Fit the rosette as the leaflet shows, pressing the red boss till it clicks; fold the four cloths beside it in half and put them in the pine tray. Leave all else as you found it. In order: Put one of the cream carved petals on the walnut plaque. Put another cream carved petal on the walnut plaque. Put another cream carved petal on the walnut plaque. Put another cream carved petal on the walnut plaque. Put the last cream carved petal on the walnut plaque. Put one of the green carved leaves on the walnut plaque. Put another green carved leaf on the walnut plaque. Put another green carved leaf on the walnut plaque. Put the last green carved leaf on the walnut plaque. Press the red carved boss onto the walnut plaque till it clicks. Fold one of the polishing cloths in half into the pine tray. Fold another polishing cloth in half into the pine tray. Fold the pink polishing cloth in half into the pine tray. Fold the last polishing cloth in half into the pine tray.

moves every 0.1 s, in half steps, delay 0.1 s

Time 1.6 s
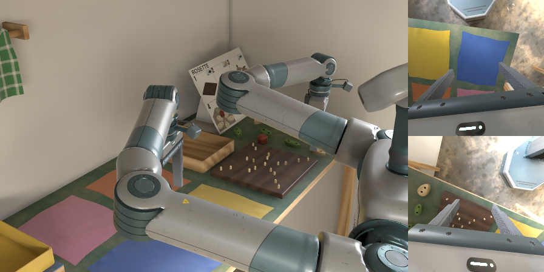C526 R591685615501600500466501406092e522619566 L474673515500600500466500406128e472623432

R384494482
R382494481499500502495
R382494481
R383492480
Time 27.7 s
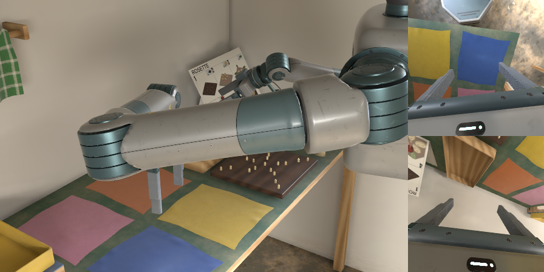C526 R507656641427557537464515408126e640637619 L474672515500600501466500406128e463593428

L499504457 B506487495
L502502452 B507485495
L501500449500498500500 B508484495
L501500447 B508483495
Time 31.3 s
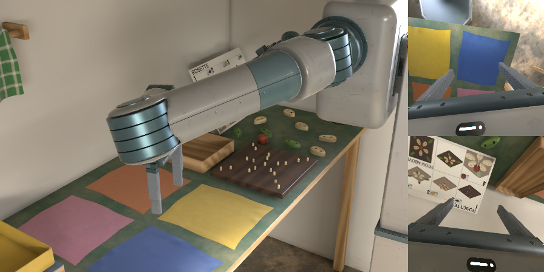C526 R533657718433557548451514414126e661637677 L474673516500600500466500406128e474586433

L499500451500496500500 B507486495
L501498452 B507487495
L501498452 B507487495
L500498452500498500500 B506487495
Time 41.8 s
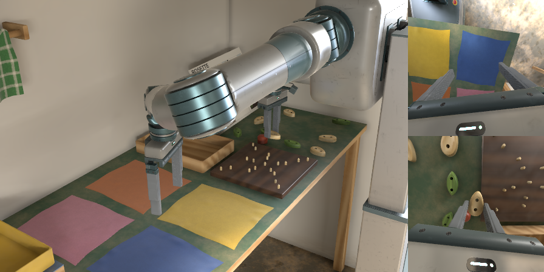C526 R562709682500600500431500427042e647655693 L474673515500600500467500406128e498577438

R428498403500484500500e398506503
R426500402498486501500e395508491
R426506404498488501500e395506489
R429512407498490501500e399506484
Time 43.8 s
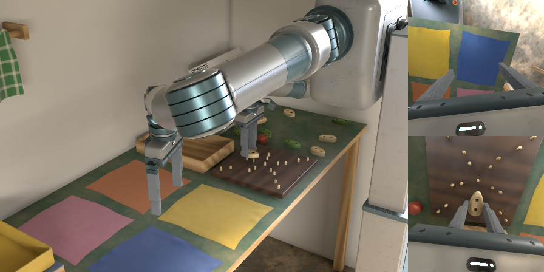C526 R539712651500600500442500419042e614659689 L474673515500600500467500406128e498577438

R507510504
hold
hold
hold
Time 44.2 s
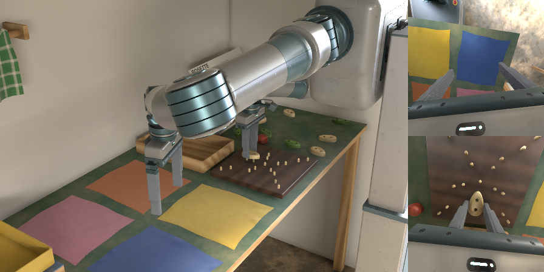C526 R540714652500600500442500419042e615659689 L474673515500600500467500406128e498577438

R501502498
R499504498
R501506498
R500508500
R502510501
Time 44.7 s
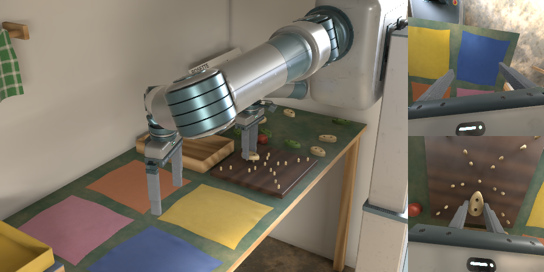C526 R539715651500600500442500419042e615659689 L474673515500600500467500406128e498577438

R502510501
R504510501
R502508501
R502506501
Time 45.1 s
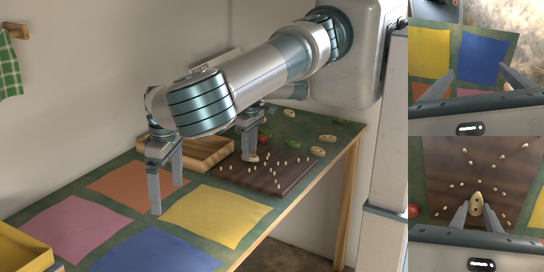C526 R539716651500600500442500419042e615659688 L474673515500600500467500406128e498577438

hold
hold
hold
R504502501
R504506501
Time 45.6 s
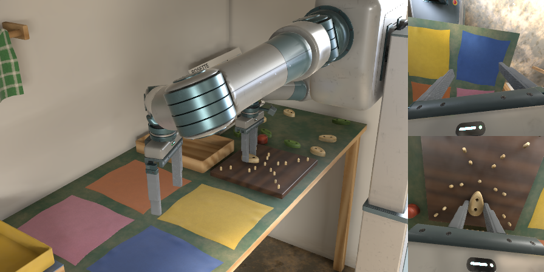C526 R539717651500600500442500419042e615660688 L474673515500600500467500406128e498577438

R504510501
R502512501
R502510501
R502512501
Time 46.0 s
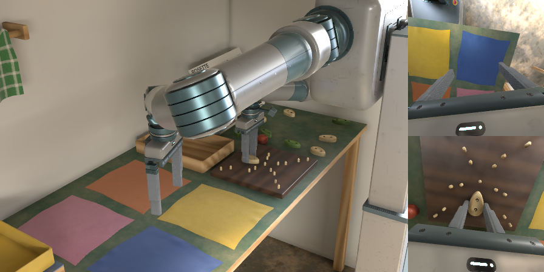C526 R539718651500600500442500419042e616660688 L474673515500600500467500406128e498577438

R502514501
R502516501
hold
hold
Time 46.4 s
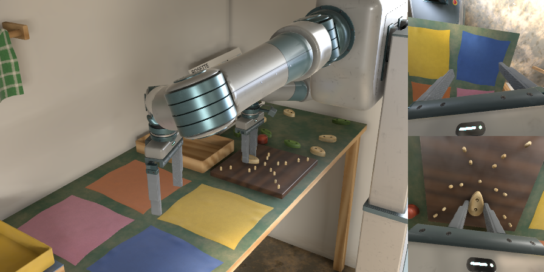C526 R539719652500600500442500419043e616660688 L474673515500600500467500406128e498577439

hold
R504508501
R504504501
R504500501
R504496501
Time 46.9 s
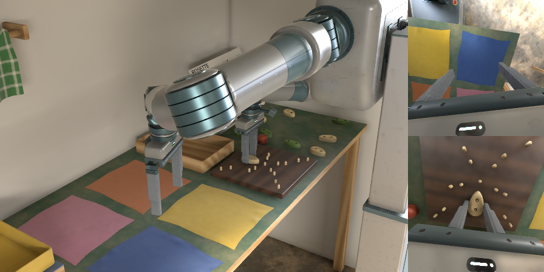C526 R539719652500600500442500419042e616660688 L474673515500600500467500406128e498577439

hold
R502494499
R502496499
hold
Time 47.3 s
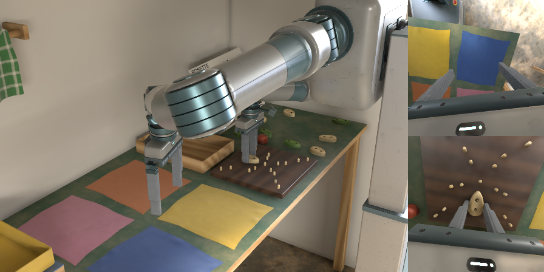C526 R539718652500600500442500419042e616660688 L474673515500600500467500406128e498577438

hold
R502504501
R502508501
R504512501
R504514501
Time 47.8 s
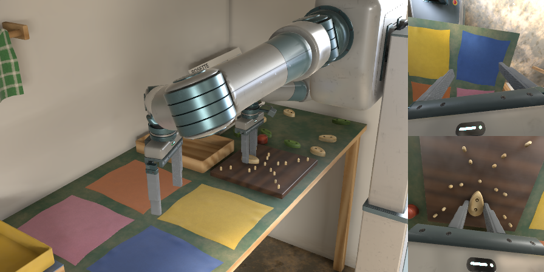C526 R539719652500600500442500419042e616660688 L474673515500600500467500406128e498577438

R504518501
R504522501
R504526501
R504526499
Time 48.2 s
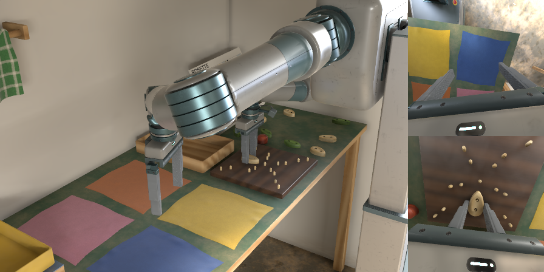C526 R539719652499600500442500419043e616660687 L474673515500600500467500406128e498577439

R504524499
hold
hold
R504512499
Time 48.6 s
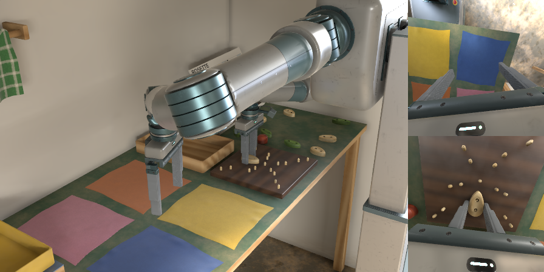C526 R539720652500600500442500419042e616660687 L474673515500600500467500406128e498577439

R506504500500500500512
R506502500
hold
hold
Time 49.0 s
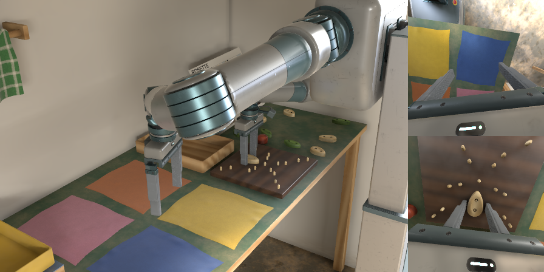C526 R539720651500600500442500418055e616660687 L474673515500600500467500406128e498577438

R506498502
R506480502
R505458505500502500503
R514440526501504502500
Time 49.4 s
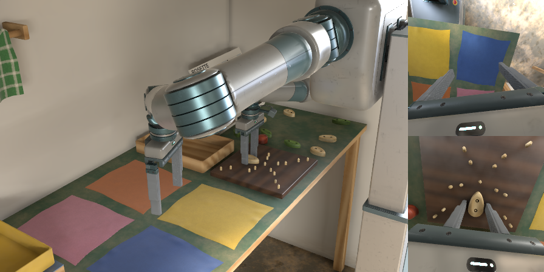C526 R539718651500600500442500419054e616660687 L474673515500600500467500406128e498577438

R523438545503506503500
R524454543503506503500
hold
hold
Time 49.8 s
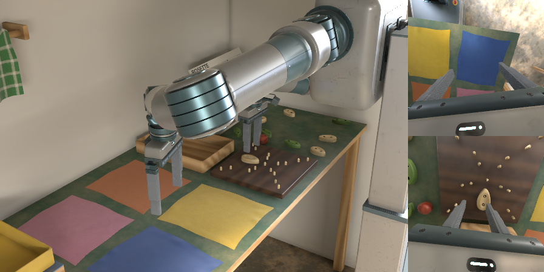C526 R542709657498600501439500420058e619657692 L474673515500600500467500406128e498577438

hold
hold
R502500501
hold
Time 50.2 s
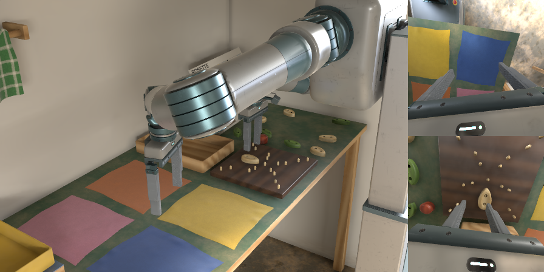C526 R542709658499600502439500421058e619657692 L474673515500600500467500406128e498577438

hold
hold
R520488536503506503503e526482525
R539480574505510505500
R555478607508516508500
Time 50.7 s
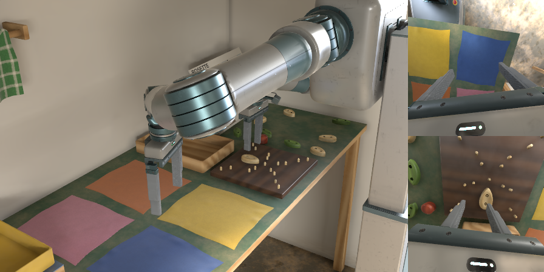C526 R543708661498600503438501422061e620656693 L474673515500600500467500406128e498577438

R561488615508516508500
R561496615508516508500
R559498614509516506500
R559498616509516506500
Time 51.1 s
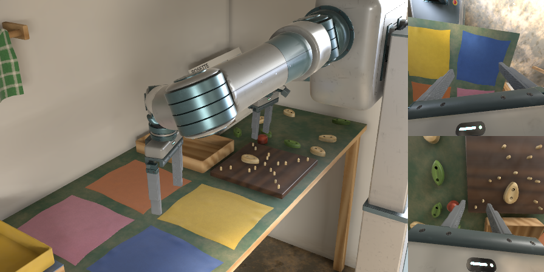C526 R553706680494600507431501428061e635648702 L474672515500600500467500406128e498577438

R561498617509516506500
R561498617509516506500
R561498615511516507500
R561498615511516507500
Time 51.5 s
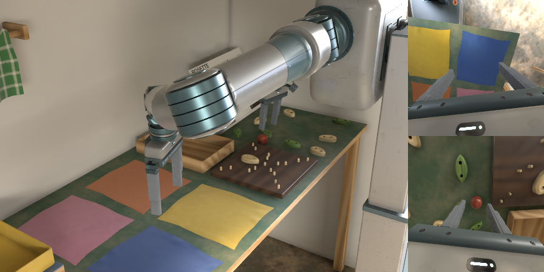C526 R563706700491599513424502435061e651639707 L474673515500600500467500406128e498577438

R561498615511516507503
R561496615509516506500e563434518
R561496617509516506500
R561496617509516506500
